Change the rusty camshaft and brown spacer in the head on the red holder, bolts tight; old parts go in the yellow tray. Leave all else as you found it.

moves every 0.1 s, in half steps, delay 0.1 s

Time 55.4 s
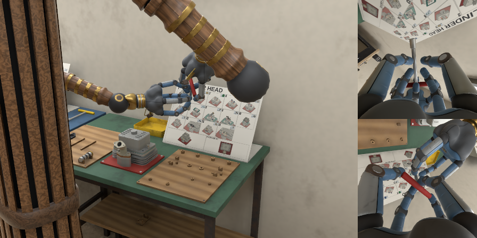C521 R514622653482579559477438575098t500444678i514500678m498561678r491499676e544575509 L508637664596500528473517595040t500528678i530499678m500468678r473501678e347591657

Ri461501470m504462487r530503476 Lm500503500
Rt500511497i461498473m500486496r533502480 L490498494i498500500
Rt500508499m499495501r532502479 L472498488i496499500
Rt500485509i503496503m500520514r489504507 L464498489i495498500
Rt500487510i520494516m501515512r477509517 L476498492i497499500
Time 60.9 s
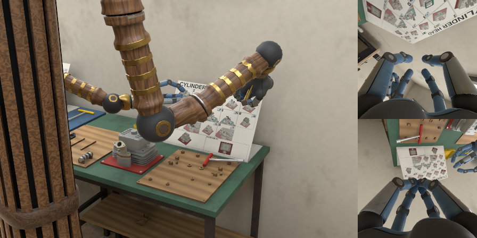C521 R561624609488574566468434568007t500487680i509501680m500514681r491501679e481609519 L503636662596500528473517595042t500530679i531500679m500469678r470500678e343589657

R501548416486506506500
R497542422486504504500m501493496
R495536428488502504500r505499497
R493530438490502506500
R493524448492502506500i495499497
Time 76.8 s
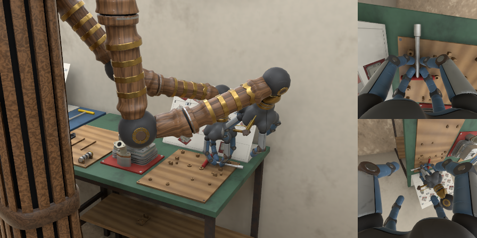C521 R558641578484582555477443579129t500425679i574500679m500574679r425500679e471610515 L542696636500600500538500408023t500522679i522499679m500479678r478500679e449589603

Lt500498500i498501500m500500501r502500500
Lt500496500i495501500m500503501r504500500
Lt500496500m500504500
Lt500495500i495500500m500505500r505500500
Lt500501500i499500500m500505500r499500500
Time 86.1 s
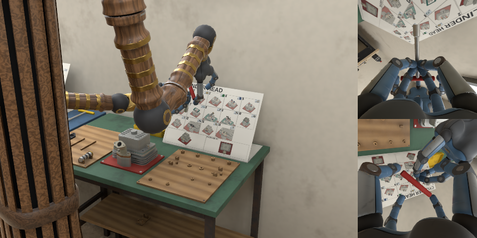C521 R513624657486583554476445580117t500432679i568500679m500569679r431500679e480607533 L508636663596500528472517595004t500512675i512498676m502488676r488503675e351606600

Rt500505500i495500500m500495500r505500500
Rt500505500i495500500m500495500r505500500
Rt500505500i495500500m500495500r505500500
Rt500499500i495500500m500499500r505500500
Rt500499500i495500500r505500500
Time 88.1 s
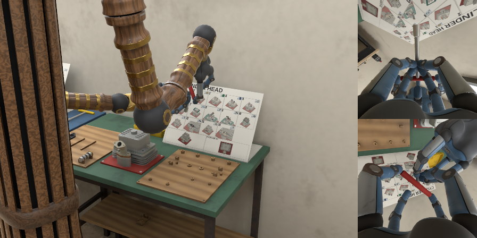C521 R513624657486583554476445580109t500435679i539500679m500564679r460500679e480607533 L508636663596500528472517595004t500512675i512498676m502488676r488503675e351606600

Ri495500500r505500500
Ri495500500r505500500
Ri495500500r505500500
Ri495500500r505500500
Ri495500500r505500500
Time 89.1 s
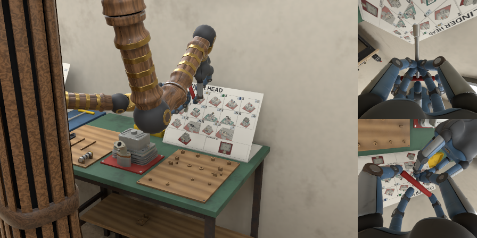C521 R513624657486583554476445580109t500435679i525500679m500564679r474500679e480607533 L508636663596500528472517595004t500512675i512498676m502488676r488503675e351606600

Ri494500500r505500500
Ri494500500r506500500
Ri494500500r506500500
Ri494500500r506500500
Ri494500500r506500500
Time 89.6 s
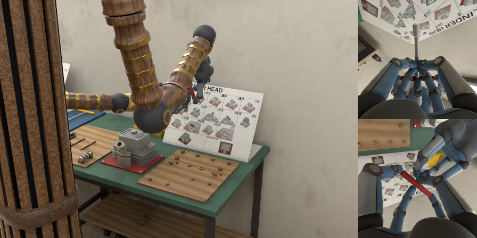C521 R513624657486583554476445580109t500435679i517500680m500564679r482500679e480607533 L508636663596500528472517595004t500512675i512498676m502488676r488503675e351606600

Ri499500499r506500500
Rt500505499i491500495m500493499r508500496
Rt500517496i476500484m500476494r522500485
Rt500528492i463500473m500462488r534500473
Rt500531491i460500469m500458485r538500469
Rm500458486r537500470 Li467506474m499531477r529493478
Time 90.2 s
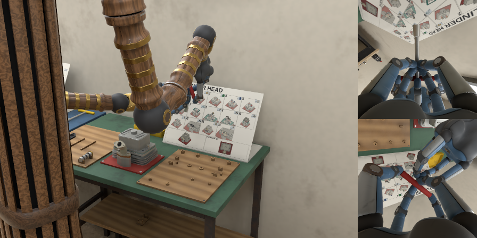C521 R513624657486583554476445580103t500438678i514500679m500561678r487500679e480607533 L508636663596500528473517595004t500512675i512498676m502488676r488503675e351606600

Rt500529492i461500470
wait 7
R500496496
hold
hold
Lt500485491i473507480m499524483r523493484
Lt500491495i481507487m499517490r515492490
Lt500495497i486507491m499511493r510492494
Lt500497498i490508493m499508495r506492496
Lt500499499i492508495m499505497r504492498
Lt500499500i494507496m499504498r502493498
Lt500500501i495506497m499502499r501494499
Lt500501501i496505498m499501500
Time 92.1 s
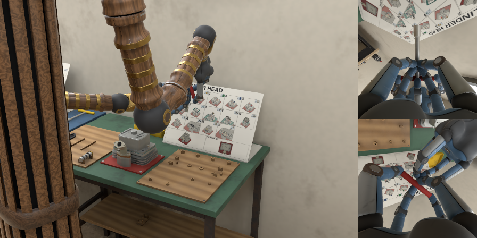C521 R513624657486583554476445580103t500438678i514500679m500561678r487500679e480607533 L508636663596500528473518595007t500513676i513498677m502487676r487502676e351606600

Ri461500471m501459487r537499471 Li497504498r501496500
Lt500501500m499501500
Lt500501500i497504498r501497499
Li497503499m499500500
Li498502499m500500499r500498500
Li499501500m500500499r500499500
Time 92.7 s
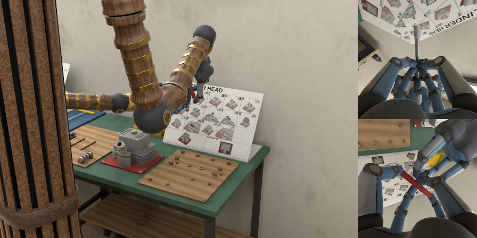C521 R513624657486583554476444580103t500438678i514500679m500561678r487500679e480607533 L508636663596500528472518595009t500515677i514499677m501486677r485501677e351606600

Li501500500m500499500r500500501
Lt500501500i502500500r499500500
Lt500502500i502500500m500498501r498500500
Lt500503500i503500500m500497501r497500500
Lt500507501i507500501m500492501r493500501
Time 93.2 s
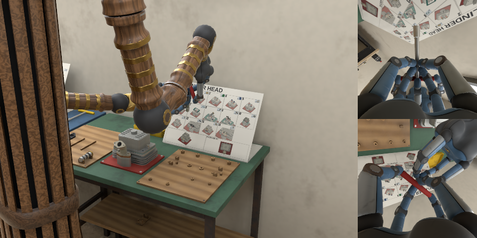C521 R513624657486583554476445580103t500438678i514500679m500561678r487500679e480607533 L508636663596500528472517595013t500516677i516499677m501484677r483501677e351606600

Lt500512501i513501501m499484501r487500501
Lt500511501i512501501m499487501r488499501
Lt500508501m499492501r492499501
Lr496499501
hold
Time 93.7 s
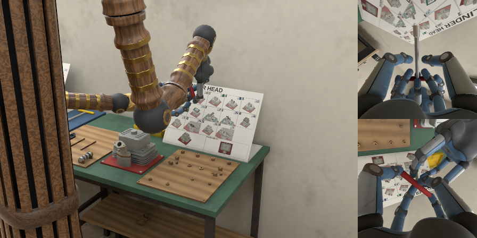C521 R513624657486583553476445580103t500438678i514500679m500561678r487500679e481607533 L508636663596500528472517595040t500530678i530499678m500470678r471500678e351606600

L496498496
L480498492
L460498487
L442498479
L436498477
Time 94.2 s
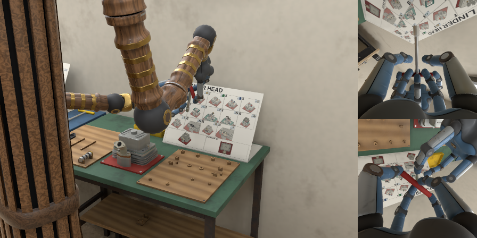C521 R513624657486583554476445580103t500438678i514500679m500561678r487500679e481607533 L500636661596500528472517594041t500530678i530500678m500470678r470500678e344604597

L446500481
L464500487e472488496
Rm502459486 L482500492e484494502
L494498496e496498500
Le502500500
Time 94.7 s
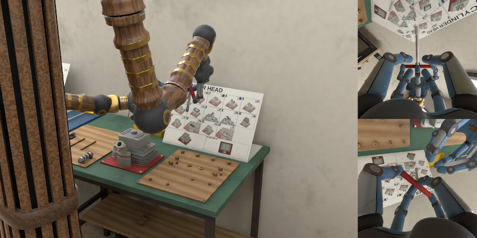C521 R513624657486583553476445580103t500438678i514500679m500561678r487500678e481607533 L491636659596500528472517595041t500530678i530500678m500470678r470500678e337600594

hold
hold
B497497500
B487489500
B476478500
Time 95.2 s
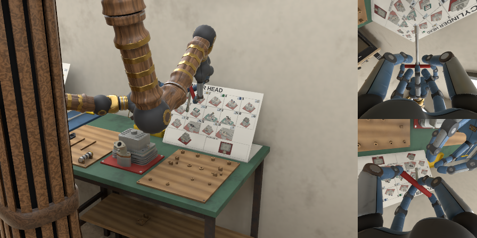C521 R513625655486584553476445580103t500438678i514500679m500561678r487500678e480607530 L491637657596500528472518594041t500530678i530500678m500470678r470500678e336600591

L498494486i501500500 B469472499
B470472499
B477479499
B489490500
hold
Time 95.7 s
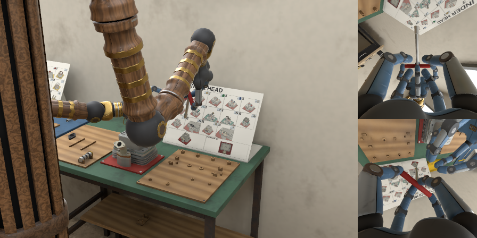C521 R511623633486583555476444579103t500438678i514500679m500561678r487500678e478607512 L489635635596499528473516595041t500530678i531500678m500470678r470500678e335600573

hold
hold
hold
hold
hold
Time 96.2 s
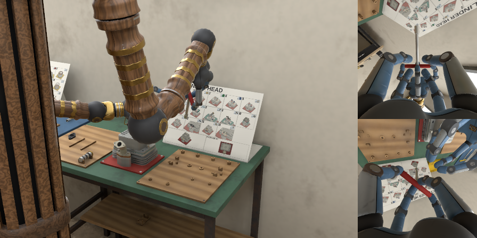C521 R511624637486583553476445580103t500438678i514500679m500561678r487500678e478607513 L489636639596500528473518595041t500530678i531500678m500470678r470500678e334600574

hold
hold
hold
R490498504494514502500 L474498504492494504500
R478494502486530504500 L446494505484488510500
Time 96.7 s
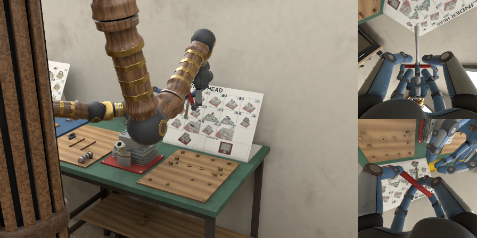C521 R510625637488584552480446582103t500438678i514500679m500561678r487500678e478607513 L488636639596502530471519594041t500530678i531500678m500470678r470500678e333599573

R466492503478544506500 L414494509474480516500
R458492509470556510500 L392492514468474520500
R456492515466564511500 L384492518464472525500
R456494517466566511500 L386492522462472525500
R456494517466568513500 L384496526460470525500
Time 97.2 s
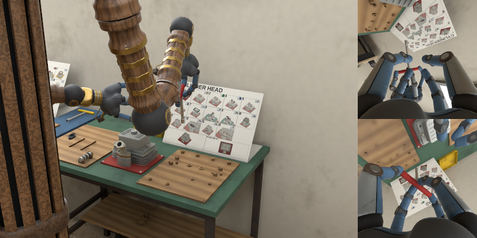C521 R500624639502595530532471590103t500438678i514500679m500561678r487500678e482603527 L459636644583532545445537575041t500530678i531500678m500470678r470500678e309584572

R456494515468570512500 L386500526462468527500
R466494509478556508500 L410500519470476520500
R476494504486540506500 L438500513478482514500
R480496502492532506500e526480526 L452502511482486512500
R484494502492530504500e562472519 L456504511484486512500
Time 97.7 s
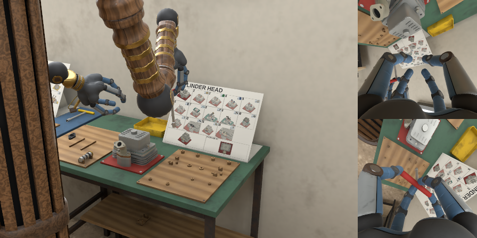C521 R491623642503600509574492567103t500438678i514500679m501561678r487500678e486596541 L435637651565558548425542551041t500530678i531500678m500470678r470500678e296572576

R486498502492532504500e572468521 L454504515482486512500
R478500504492544506500e556470523 L434510525474480518500
R466500507492560506500e536470527 L414514533466474523500
R460498509494570506500e514478528 L401520542462470527500
R456498511498576504500e494488522 L393526548458466529500e509512536
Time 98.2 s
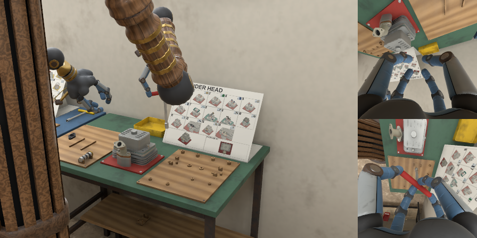C521 R484623644501600500597499524103t500438678i514500679m501561678r487500678e498589547 L415641659543581541410537523041t500530678i531500678m500470678r470500678e292567586

R458502509500578504500e478498518 L393532552454466531500e528534530
R460506507500576502500e468504512 L397532552454466531500
R464516505500568500500e464508509 L401532550456466531500
R466528507502556500500e466510503 L405532549458468531500
R472540504502538500500 L425526541466474525500
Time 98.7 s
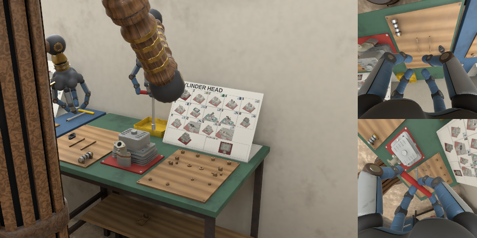C521 R473628648500600500591500458103t500438678i514500679m501561678r487500678e489590550 L385651673509599511402511482041t500530678i531500678m500470678r470500678e298573599

R480552500502518500500 L448518529476482516500
R488552498502506500500 L470508514488490510500
R492542496 L488502502496496506500
R494524496
R498510496 L500498496
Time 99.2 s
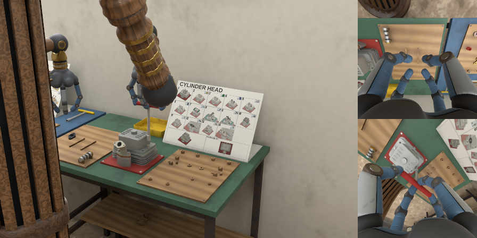C521 R469640648500600500587500450103t500438678i514500679m501561678r487500678e485593548 L377654677500600500404500473041t500530678i531500678m500470678r470500678e301574606

R500502498
hold
hold
hold
hold
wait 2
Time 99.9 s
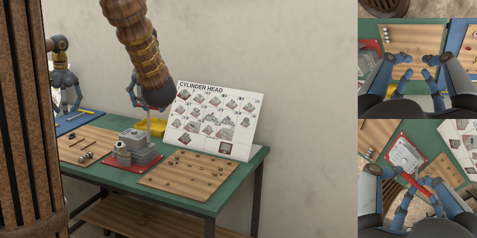C521 R469641649500600500587500451103t500438678i514500679m501561678r487500678e485593548 L377654677500600500404500473041t500530678i531500678m500470678r470500678e301574606

R500498496
L500500496
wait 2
R500498496
R498508496t500530491m500459486r536499472
R498516494
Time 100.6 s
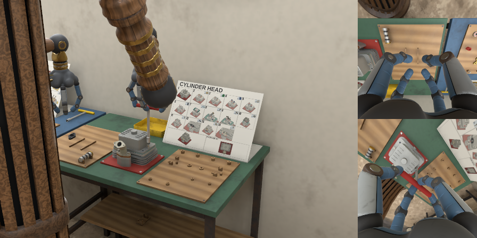C521 R469642649500600500587500451103t500438678i514500679m500561678r487500678e485593547 L377654677500600500404500473041t500530678i531500678m500470678r470500678e301574606

R498516494
R500512496
hold
hold
hold
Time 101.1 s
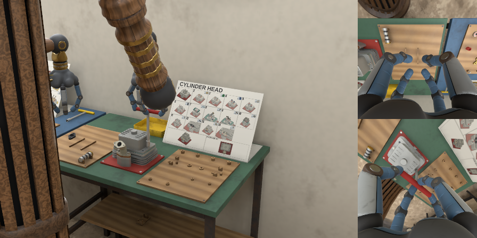C521 R469645648500600500587500451103t500438678i514500679m500561678r487500679e485594546 L377654677500600500404500473041t500530678i531500678m500470678r470500678e301574606

R500502496
R500504496
R500502496
R500500496
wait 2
R496498498500456498500
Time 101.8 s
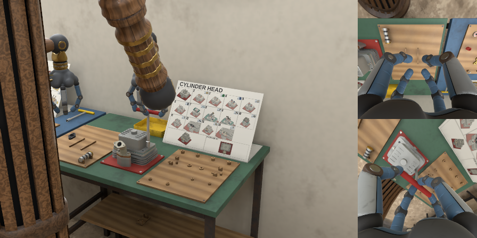C521 R469646648500600500587500451103t500438678i514500679m500561678r487500678e485594546 L377654677500600500404500473041t500530678i531500678m500470678r470500678e301574606

R494496498500410498500e528484514
R494494498500394500500
R494494496498394500500
R492494494500394500500
R492494492500394500500e536482509
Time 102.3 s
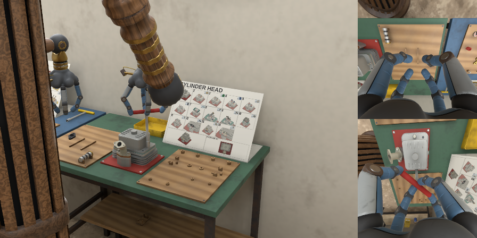C521 R467645648500600500590500543103t500438678i514500679m500561678r487500679e492591547 L377654677500600500404500473041t500530678i531500678m500470678r470500678e301574606

R494494492500394500500e540478511
R498496492500394500500e538478511
R498496490500394500500e538478509
R498496490500394500500e538476509
R500496490498394500500e538474511
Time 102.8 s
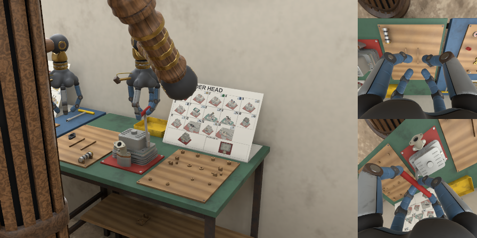C521 R466645646501600500510500599103t500438678i514500679m500561678r487500679e503586549 L377654677500600500404500473041t500530678i531500678m500470678r470500678e301574606

R504496490498396502500e540470511
R504496490500396502500e542468511
R506496490500394500500e542466513
R506494492500394500500e540462517
R508496494498394500500e538458519
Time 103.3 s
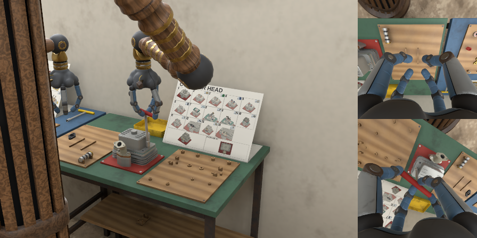C521 R467645644501600500420500560103t500438678i514500679m500561678r487500679e515577551 L377654677500600500404500473041t500530678i531500678m500470678r470500678e301574606

R508496494498396500500e536458519
R508496496498400500500e534458519
R508496498498400500500e530456522
R508496500500400500500e526454522
R508496500500400500500e522456522
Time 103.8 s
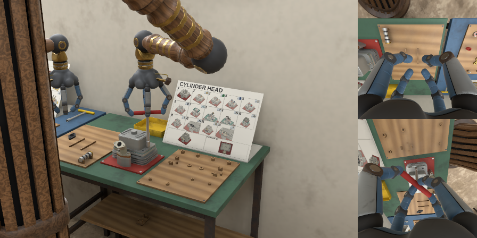C521 R469645644500600500406500467103t500438678i514500679m500561678r487500679e524566556 L377654677500600500404500473041t500530678i531500678m500470678r470500678e301574606

R506496502500402500500e518458524
R504496504500404500500
R504496504500404500500
R502496504500404500500
R502496504500404500500i461500470m502459486r535499473e508458526
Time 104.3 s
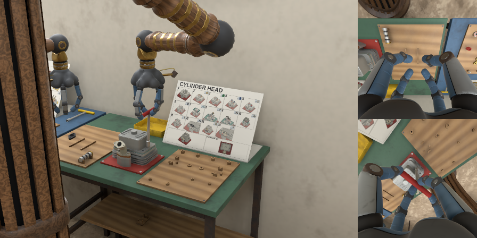C521 R470645646500600500472500404103t500438678i514500679m500561678r487500679e528555561 L377654677500600500404500473041t500530678i531500678m500470678r470500678e301574606

R500496502500420500500
R500494500500464500500
R500490496500502502500
R500486496
R500486494500516500500
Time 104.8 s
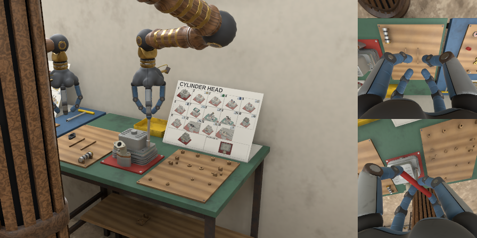C521 R470644646500600500503500400103t500438678i514500679m500561678r487500678e530550563 L377654677500600500404500473041t500530678i531500678m500470678r470500678e301574606

R500490492500550500500
R498494490500582500500
R498496490500596498500e488534484
R496498490500600498500e486534484
R496498490500600500500e482538484
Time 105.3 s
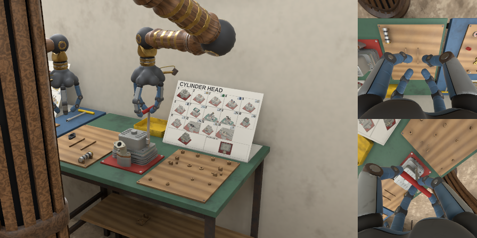C521 R470642645500600500435500424103t500438678i514500679m500561678r487500678e528558559 L377654677500600500404500473041t500530678i531500678m500470678r470500678e301574606

R494498490500600500500e478540482
R492500492500600498500e474540484
R492500494500598498500e470540488
R492498496500598498500e470538488
R492498496500598500500e466538489
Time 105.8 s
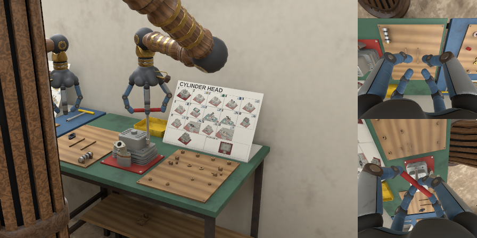C521 R468642644500600500400500510103t500438678i514500679m500561678r487500678e521570554 L377654677500600500404500473041t500530678i531500678m500470678r470500678e301574606

R492500498500600500500e464538489
R492500500500604498500e460536491
R492498500500604498500e458534493
R492498502502604498500e458532493
R496498504502604498500e458530495
